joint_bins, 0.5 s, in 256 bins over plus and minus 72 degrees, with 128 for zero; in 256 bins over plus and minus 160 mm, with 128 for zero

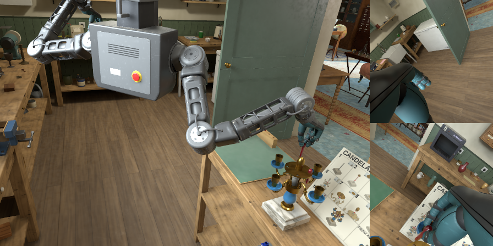R joints -46 20 90 113 64 -83 -11, 74 -723 332, 0 1 -100, 74 -68 0, 7, tips 16 35 124, 24 58 125, 6 56 125, -10 43 56. L joints -35 69 84 124 90 -102 13, 325 501 572, 0 0 -100, -100 0 0, 96, tips 15 12 123, 21 -106 124, 4 -106 125, -13 -107 122. Torso joints 565. Base. Camera -964 -666 861, 81 36 -46, 43 -90 6

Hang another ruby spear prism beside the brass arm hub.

128 126 128 126 128 130 124 0 128 128 128 128 128 128 128 128 128 128 128 128 128 128 128 128 128 128 128 255 128 128 128 128 128 128 128 128 128 128 128 128 128 128 128 128
